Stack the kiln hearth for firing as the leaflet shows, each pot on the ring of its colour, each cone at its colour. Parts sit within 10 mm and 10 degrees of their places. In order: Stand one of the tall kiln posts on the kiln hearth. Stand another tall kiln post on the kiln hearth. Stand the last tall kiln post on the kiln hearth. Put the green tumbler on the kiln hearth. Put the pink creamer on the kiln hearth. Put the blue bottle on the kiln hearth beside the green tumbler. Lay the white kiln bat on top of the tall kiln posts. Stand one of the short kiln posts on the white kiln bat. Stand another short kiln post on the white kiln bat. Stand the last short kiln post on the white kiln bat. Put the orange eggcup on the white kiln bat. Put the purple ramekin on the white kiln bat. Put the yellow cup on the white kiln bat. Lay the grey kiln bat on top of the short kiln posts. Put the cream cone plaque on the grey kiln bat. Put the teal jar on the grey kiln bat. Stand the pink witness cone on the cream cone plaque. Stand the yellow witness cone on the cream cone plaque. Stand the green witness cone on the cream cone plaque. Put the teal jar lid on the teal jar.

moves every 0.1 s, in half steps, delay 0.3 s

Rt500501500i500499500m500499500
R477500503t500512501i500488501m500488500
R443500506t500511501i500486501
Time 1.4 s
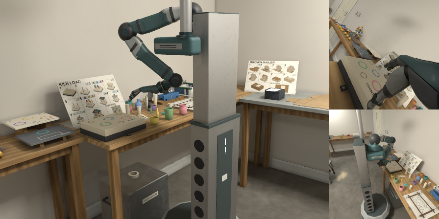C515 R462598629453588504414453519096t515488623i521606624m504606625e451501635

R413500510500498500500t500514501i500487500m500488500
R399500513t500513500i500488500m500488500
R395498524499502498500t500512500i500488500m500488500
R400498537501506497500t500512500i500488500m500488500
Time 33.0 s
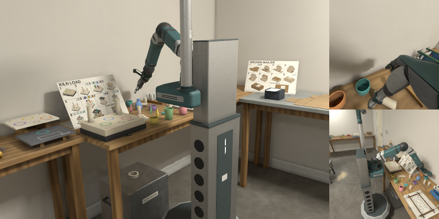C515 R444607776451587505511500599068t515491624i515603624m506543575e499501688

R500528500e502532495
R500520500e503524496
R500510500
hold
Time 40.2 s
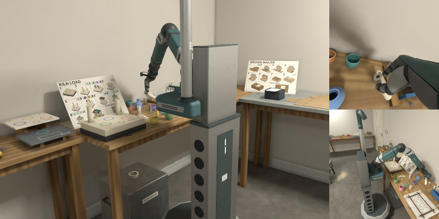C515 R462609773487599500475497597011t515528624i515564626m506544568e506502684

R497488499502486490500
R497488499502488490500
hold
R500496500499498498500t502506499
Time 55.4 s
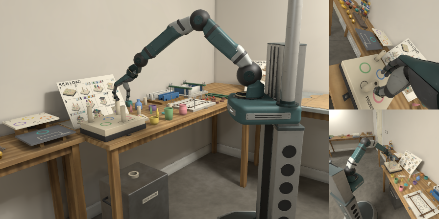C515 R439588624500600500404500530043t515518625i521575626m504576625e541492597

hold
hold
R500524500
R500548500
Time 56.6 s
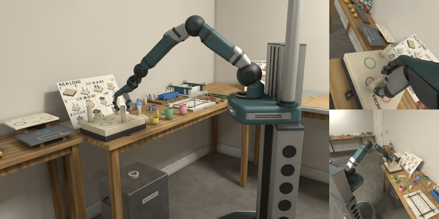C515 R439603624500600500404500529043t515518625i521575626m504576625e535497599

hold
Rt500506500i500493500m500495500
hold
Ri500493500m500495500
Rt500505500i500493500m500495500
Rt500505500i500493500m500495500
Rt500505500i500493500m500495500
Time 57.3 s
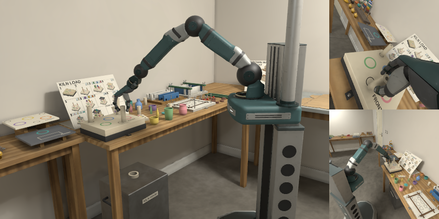C515 R439603624500600500404500529035t515522625i521570626m504573625e535498599

Rt500505500i500493500m500495500
Rt500500499i500498499m500495500
Rm500495500
Rt500503499i500495499m500500499
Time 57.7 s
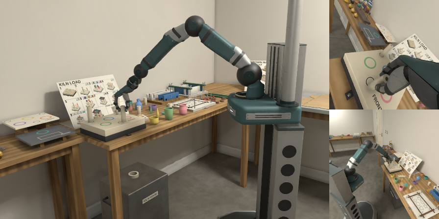C515 R439603624500600500404500529023t515527625i521563626m504567625e535498599

Rt500509499i500493499m500500499
Rt500511498i500492498
Rm500498499
hold
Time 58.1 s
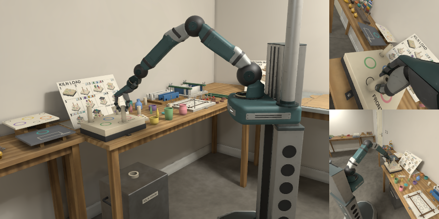C515 R439603624500600500404500529021t515526624i521561626m504563626e535498599

Rt501508498
hold
hold
R496478497
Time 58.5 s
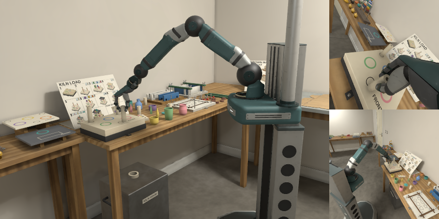C515 R439603624500600500404500529019t515528624i521560626m504564625e535498599

R492462493500498500500t502509498
R485472488
R481490485500496500500t502510498
R486500489
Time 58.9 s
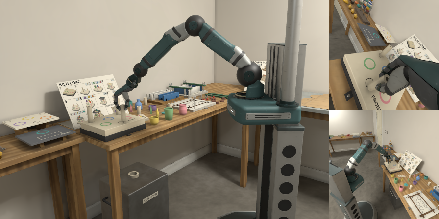C515 R438600624500600500404500529019t515528624i521559626m504564625e536497599

hold
hold
hold
hold
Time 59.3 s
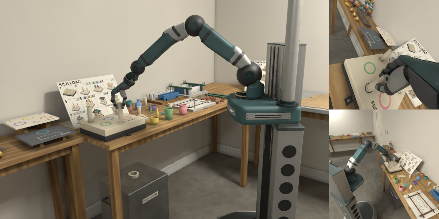C515 R435598622500600500404500527019t516528624i521560626m504563625e535497598

R499512503501500502500
R500524504502500504500
R499524503
R500518500
hold
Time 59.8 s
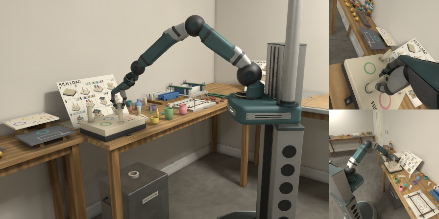C515 R435599622500600500404500527019t516528624i521560626m504563625e535498598

hold
hold
R500500500t500505499i500496499m500499500
Rt500501500i500499500m500499500
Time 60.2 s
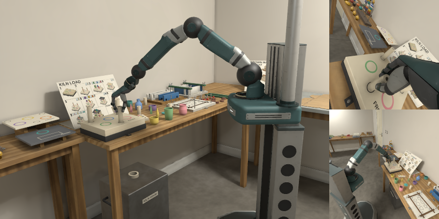C515 R435603622499600500404499527019t516528624i521560626m504563625e534499598

Rt500498500i500502500m500502500
Rt500496500i500504500m500504500
Rt500490500i500515499m500511500
Rm500509500
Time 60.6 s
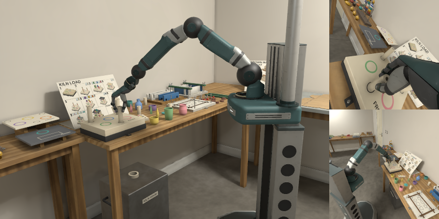C515 R435603622499600500404499527020t515527625i522561626m504564625e534499598

Rt500496499i500509499
hold
Rt500501500
hold
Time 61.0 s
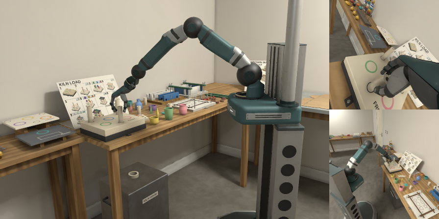C515 R435603622499600500404499527040t515518625i522574625m504574625e534499598

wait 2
R502464504t500488500i499512500m500513500
R509432513500502500500t500485500i499515500m500515500
R531444543500508500500m500513500
R549480574500514500500
R558504587500518500500
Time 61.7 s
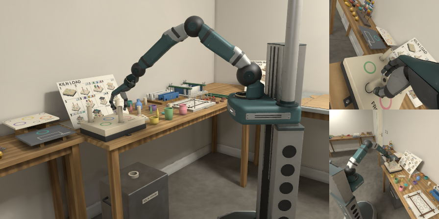C515 R435598623499600501404499527052t515514625i521581625m504581625e535498598

R565516588499518498500
R570520586499520498500
R575522586500520500500
R578522584500520500500
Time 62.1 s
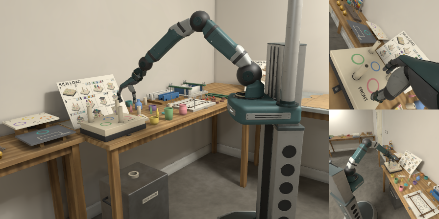C515 R446594638499600501407499538070t515504624i521589625m504590625e542492602

R581520580500518500500
R585520576501520497500
R588522572499520498500
R589522569500520500500
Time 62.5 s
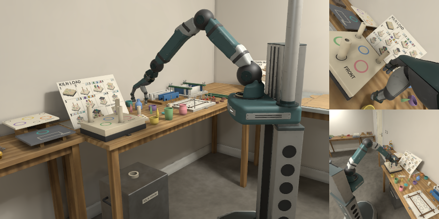C515 R462599656499600500414499551070t515504624i521589625m504590625e547490608

R591522566500520500500
R595522560499520498500
R592520554499520498500
R578518544500516500500
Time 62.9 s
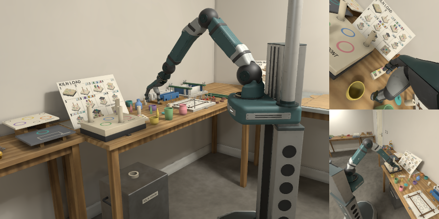C515 R481604670499600500423499564070t515504624i521589625m504590625e553489615

R556512530502510499500
R530506516499506498500
R513502507499502498500
hold
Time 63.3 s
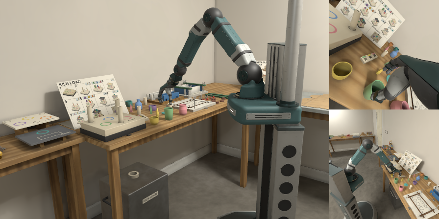C515 R499608680499600500432500574070t515504624i521589625m504590625e559488620

hold
hold
hold
R500522500
R500546500
